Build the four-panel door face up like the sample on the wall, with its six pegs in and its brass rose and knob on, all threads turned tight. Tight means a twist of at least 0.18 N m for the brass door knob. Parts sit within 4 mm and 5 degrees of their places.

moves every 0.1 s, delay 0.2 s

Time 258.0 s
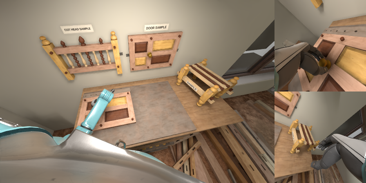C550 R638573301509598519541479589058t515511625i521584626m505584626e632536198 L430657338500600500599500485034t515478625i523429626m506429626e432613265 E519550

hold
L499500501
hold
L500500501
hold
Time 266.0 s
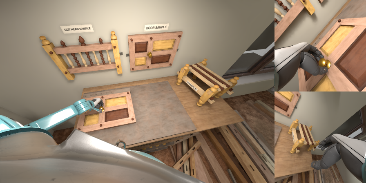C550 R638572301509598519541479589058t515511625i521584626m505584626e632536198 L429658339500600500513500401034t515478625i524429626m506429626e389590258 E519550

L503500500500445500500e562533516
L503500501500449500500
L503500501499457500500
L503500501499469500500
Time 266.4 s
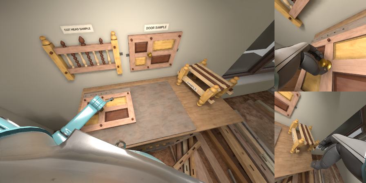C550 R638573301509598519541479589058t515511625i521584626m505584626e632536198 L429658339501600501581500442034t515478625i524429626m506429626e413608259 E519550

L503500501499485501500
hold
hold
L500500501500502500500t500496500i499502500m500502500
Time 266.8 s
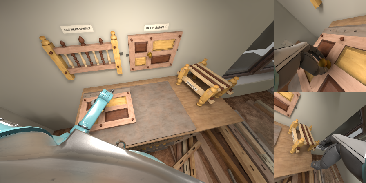C550 R638573301509598519541479589058t515511625i521584626m505584626e632536198 L430658338501600500599499485034t515478625i524429626m506429626e428612266 E519550

L500500502500503500500t500493500i499506500m500506500
L500500501500505500500
L500500500501508500500t500499500i500506500m500505500
L500500500501518500500t501495498i500500499m500500499
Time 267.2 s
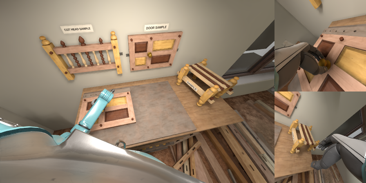C550 R638573301509598519541479589058t515511625i521584626m505584626e632536198 L430658339500600500599500483029t515475625i524431626m506431626e428611266 E519550

L500500500500529500500t501491498i500502499m500502499e468492486
L499501500500543500500t501488497i500502499m500503498
L499500500500553500500
L499500500500558500500t499489497i499504499m500504498e435463487
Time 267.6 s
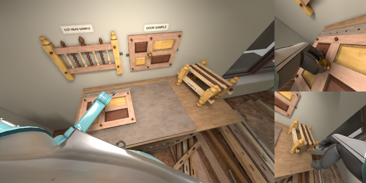C550 R638573301509598519541479589058t515511625i521584626m505584626e632536198 L430658339500600500591500458024t516473624i524434625m506433625e420610262 E519550

L499500501500560500500i499504499
L499500501500560500500
L500500500500558500500m500504499e449437527
L500500501500549499500
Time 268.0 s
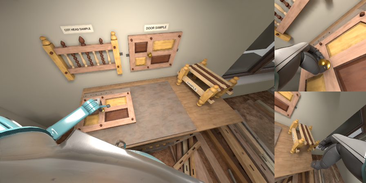C550 R638573301509598519541479589058t515511625i521584626m505584626e632536198 L430658339499600500532500405023t516472624i524435625m506434625e395596257 E519550

L500500501500539499500
L500500501500534499500
L499500501500530499500
L498500501500523500500e500478524
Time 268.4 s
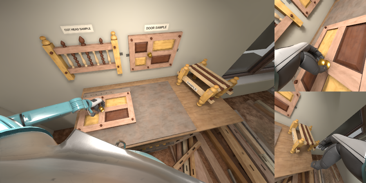C550 R638573301509598519541479589058t515511625i521584626m505584626e632536198 L430658338499600501455500411023t515472624i523435625m506434625e378569273 E519550

L499500501500517500500
L499500501500515500500
L498500501500515500500
L499500502500515501500e503499507
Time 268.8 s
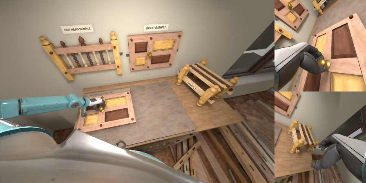C550 R638573301509598519541479589058t515511625i521584626m505584626e632536198 L430658339500600501429500430023t515472624i524435625m506434625e379561282 E519550

L500500502500516500500
L500500501500516500500t498490498
L500500501500526500500
L500500502500541500500
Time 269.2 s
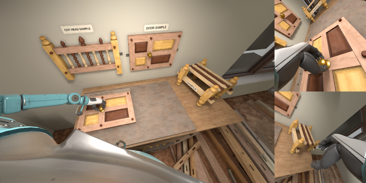C550 R638573301509598519541479589058t515511625i521584626m505584626e632536198 L429658339500600501417500445023t516472624i524434625m506434625e379561284 E519550

L500500502500551500500
L500500501500556500500
L500500501500559501500t497491497m500505498e535521532
L501500501500560501500
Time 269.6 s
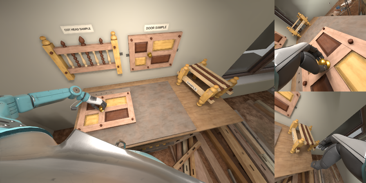C550 R638573301509598519541479589058t515511625i521584626m505584626e632536198 L429658339500600501400500495023t516472624i524434625m506434625e384570286 E519550

L501500501500560501500
L501500501500560501500
L501500501500560501500
L501500500500560502500e526499520
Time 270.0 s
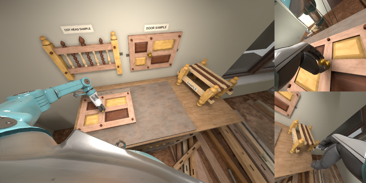C550 R638573301509598519541479589058t515511625i521584626m505584626e632536198 L429658339501600502431499573023t515472624i524434625m506433625e399577299 E519550

L501500500500555502500
L501500500500543501500
L501500500500528501500
L501499500500513501500
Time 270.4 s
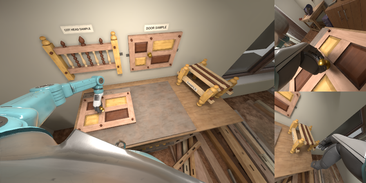C550 R638573301509598519541479589058t515511625i521584626m505584626e632536198 L429658339501600501509499600023t515472624i524435625m506434625e410577307 E519550

hold
hold
hold
hold
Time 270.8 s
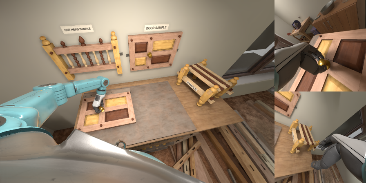C550 R638573301509598519541479589058t515511625i521584626m505584626e632536198 L430658339501600501534499594023t514472624i524435625m506434625e411577308 E519550

L501499499
hold
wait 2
L500499500500498500500t499495499i500502499m500503499
L500499500500495500500t500499500i500501500m500501500
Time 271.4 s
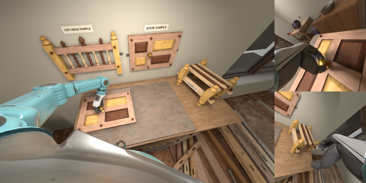C550 R638573301509598519541479589058t515511625i521584626m505584626e632536198 L430658339501600501534499594023t514472624i524435625m506434625e411577308 E519550

L501499500500488500500t500501500i500499500m500499500
L500499500500478500500t500501500i500498500m500498500
L500499500500464500500t500502500i500498500m500498500
L500500500500452499500t500502500i500498500m500497500
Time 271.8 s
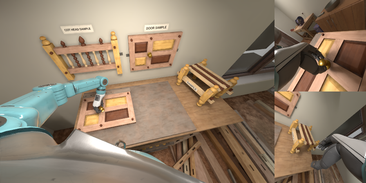C550 R638573301509598519541479589058t515511625i521584626m505584626e632536198 L430658339500600501521499598026t514473624i524434625m506433625e411577308 E519550

L499500499500447499500i499498500
L499500500500446500500m500499500e472497481
L499500500500445500500t501502500i500499500
L500500500500445499500
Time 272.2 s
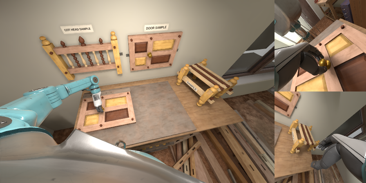C550 R638573301509598519541479589058t515511625i521584626m505584626e632536198 L430658339500600501453499588030t514475624i524431625m506430625e406578304 E519550

L500500500500446499500
L500500499500446499500i500499500e465481470
L500500499500445499500
L500500499500448499500
